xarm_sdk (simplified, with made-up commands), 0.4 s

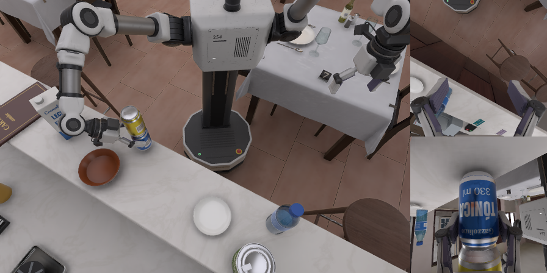R 525 -373 75, -10 81 -57, -99 -12 0, 60. L 565 246 313, 0 0 -100, 0 100 0, 96. Camera 964 -186 818, -49 5 -87, 8 100 1
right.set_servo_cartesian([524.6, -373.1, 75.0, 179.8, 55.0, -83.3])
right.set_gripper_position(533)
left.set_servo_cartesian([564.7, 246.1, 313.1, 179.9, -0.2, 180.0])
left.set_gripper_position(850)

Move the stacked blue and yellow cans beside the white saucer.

right.set_servo_cartesian([523.5, -372.9, 105.2, 180.0, 55.0, -83.1])
right.set_gripper_position(449)
left.set_servo_cartesian([563.5, 246.9, 313.5, 180.0, -0.1, 180.0])
